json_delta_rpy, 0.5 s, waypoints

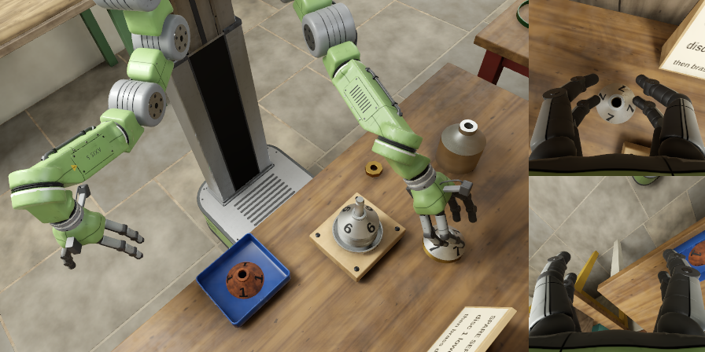R 298 -556 158, 0 0 -100, 59 81 0, 126, tips 18 -74 147, 18 74 147, -18 74 147, -18 -74 147. L 769 31 91, 62 15 -77, 24 -97 0, 52, tips 19 34 147, 18 -34 147, -18 -34 147, -18 33 147. Base. Camera 889 -472 943, -50 29 -81, 66 74 -14

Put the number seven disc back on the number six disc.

{"right": {"position": {"x": 0.5, "y": 0.1, "z": -0.1}, "index": {"index_x": 0.0, "index_y": -0.1, "index_z": 0.0}, "middle": {"middle_x": 0.0, "middle_y": -0.1, "middle_z": 0.0}, "ring": {"ring_x": 0.0, "ring_y": 0.1, "ring_z": 0.0}}, "left": {"position": {"x": -1.4, "y": -0.8, "z": -23.0}, "grip": 0.32, "thumb": {"thumb_x": 0.0, "thumb_y": -5.0, "thumb_z": 0.0}, "index": {"index_x": 0.0, "index_y": 5.0, "index_z": 0.0}, "middle": {"middle_x": 0.0, "middle_y": 5.0, "middle_z": 0.0}, "ring": {"ring_x": 0.0, "ring_y": -6.0, "ring_z": 0.0}}}
